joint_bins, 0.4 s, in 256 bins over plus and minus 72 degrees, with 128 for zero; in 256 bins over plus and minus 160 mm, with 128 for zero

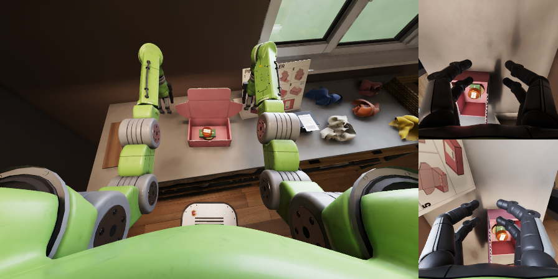R joints 1 31 60 14 127 138 -56, 633 -206 188, -5 0 -100, -100 -4 5, 30, tips 19 -23 146, 18 23 146, -18 23 146, -18 -23 146. L joints 3 27 61 21 57 -145 -123, 620 221 188, -5 0 -100, 100 3 -5, 59, tips 19 37 147, 18 -38 147, -18 -38 147, -18 38 146. Torso joints 713. Base. Head 0 60. Camera 105 1 742, 49 0 -87, 0 -100 0

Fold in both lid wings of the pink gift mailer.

128 130 126 128 129 127 129 60 128 128 128 128 128 128 128 128 128 128 128 128 128 130 126 127 128 129 127 119 128 128 128 128 128 128 128 128 128 128 128 128 128 128 128 128 128 128
